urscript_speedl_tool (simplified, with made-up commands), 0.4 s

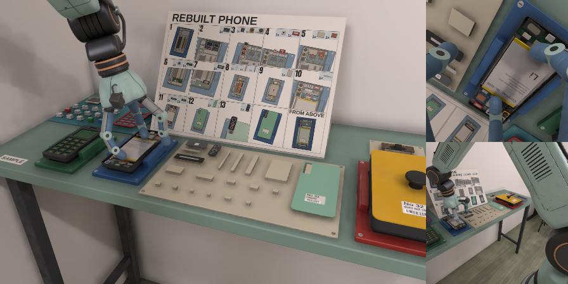R -155 347 642, 24 97 -8, -91 26 34, 86, tips 0 -55 147, 43 23 147, -43 23 147. Camera 397, -1 48 88, 100 2 0

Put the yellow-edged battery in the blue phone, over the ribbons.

speedl(in_tool([-0.001, -0.001, 0.006, 0.00, 0.00, 0.00]), a=5)
rq_move(127)
set_thumb([0.000, 0.000, 0.000])
set_index([0.000, 0.000, 0.000])
set_middle([0.000, 0.000, 0.000])
